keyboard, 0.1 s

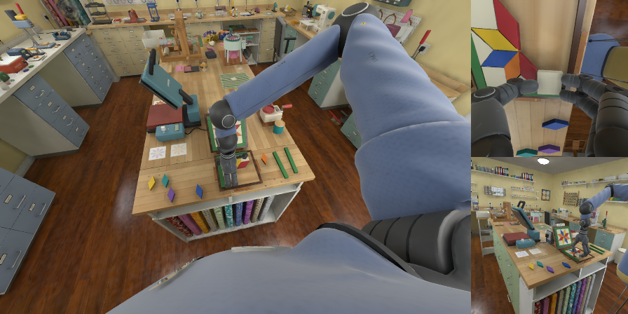R -32 667 385, 0 100 0, 21 0 -98, 36, tips 0 -30 159, 15 28 160, -15 29 160. Base. Head -12 52. Camera 711, 0 80 60, 100 0 0

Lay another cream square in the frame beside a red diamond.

> f3 w1 x15
